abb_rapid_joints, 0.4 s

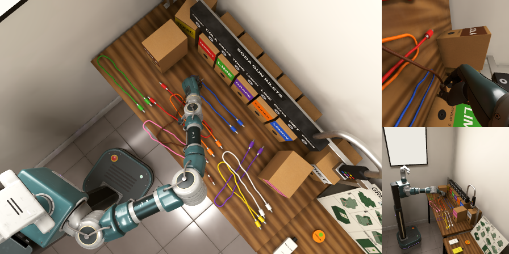R joints 98 34 -134 77 9 -1 42, 723 -143 69, 66 -17 -73, 25 97 0, 2, tips 15 35 124, 16 61 125, 7 44 65, -10 41 58, -22 41 52. Torso joints 728. Base. Camera 445 -280 1338, 7 4 -100, 56 -83 1
MoveAbsJ [98.3,34.3,-133.8,77.5,9.3,-1.3,42.3], vmax, fine, tool0;
g_MoveTo 2.3;
Set_thumb [15.4,34.8,123.5];
Set_index [15.6,60.6,124.7];
Set_middle [6.5,43.5,64.6];
Set_ring [-9.8,41.1,57.6];
Set_little [-21.6,40.5,52.3];
Set_torso [728.2];
Set_base [0.0,0.0,0.0];

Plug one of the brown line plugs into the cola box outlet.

MoveAbsJ [102.8,31.8,-133.1,96.0,12.1,-20.1,43.5], vmax, fine, tool0;
g_MoveTo 0.0;
Set_thumb [19.2,66.6,108.4];
Set_index [22.4,28.0,108.0];
Set_middle [6.6,44.5,63.1];
Set_ring [-9.8,42.1,56.4];
Set_little [-21.4,41.0,51.6];
